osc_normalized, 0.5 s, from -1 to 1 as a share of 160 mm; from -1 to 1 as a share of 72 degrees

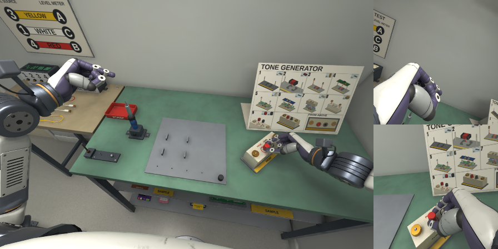R 490 -247 941, 13 71 -69, 99 -17 1, 6, tips 16 32 124, 16 62 126, 7 44 66, -10 42 59, -22 41 53. L 473 280 1204, 55 -76 -35, -83 -48 -28, 0, tips 21 -43 81, 18 -44 123, 7 -44 74, -10 -40 66, -22 -39 60. Base. Camera 126 12 1447, 64 10 -76, 15 -99 0

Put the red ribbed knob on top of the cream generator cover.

[0.001, 0.001, -0.023, 0.000, 0.000, 0.000, 1.00, 0.000, 0.000, 0.000, 0.000, 0.000, 0.000, 0.000, 0.000, 0.000, 0.000, 0.000, 0.000, 0.000, 0.000, 0.000, 0.000, 0.000, 0.000, 0.000, 0.000, 0.000, 1.00, 0.000, 0.000, 0.000, 0.000, 0.000, 0.000, 0.000, 0.000, 0.000, 0.000, 0.000, 0.000, 0.000, 0.000, 0.000, 0.000, 0.000, 0.000]
